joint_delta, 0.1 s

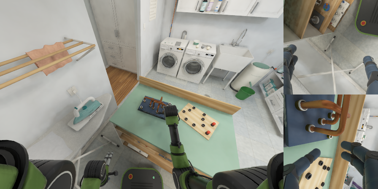R joints -8 2 116 -11 -104 13, 584 -212 1013, 80 -20 -57, 58 1 82, 40, tips 0 -29 145, 12 28 147, -12 28 147. L joints 1 -53 141 0 -102 2, 181 225 912, 44 3 -90, -90 -5 -44, 126, tips 0 75 145, 12 -74 147, -12 -74 147. Torso joints 706. Base. Camera 110 3 1711, 68 2 -73, 4 -100 0

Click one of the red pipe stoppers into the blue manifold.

R585490510495463315501t500500500i500500500m500500500 L500500500500500501500 B500500500
